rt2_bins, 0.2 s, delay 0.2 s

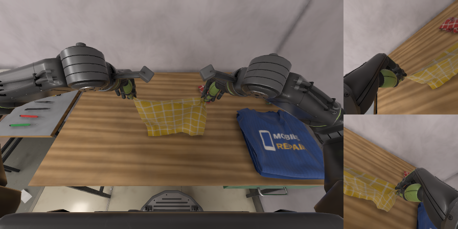R 426 -121 1053, 9 20 -97, 100 -1 9, 0, tips 14 47 124, 23 55 127, 4 44 123, -12 47 121, -28 49 109. L 427 139 1061, 9 1 -100, -100 -1 -9, 0, tips 13 -49 123, 22 -52 126, 4 -49 125, -13 -47 121, -27 -49 109. Base. Head 0 52. Camera 98 0 1383, 61 0 -79, 0 -100 0

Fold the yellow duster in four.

0 142 128 122 128 128 128 255 128 128 128 128 128 128 128 128 128 128 128 128 128 128 128 142 128 122 128 128 128 255 128 128 128 128 128 128 128 128 128 128 128 128 128 128 128 128 128 128 128 128
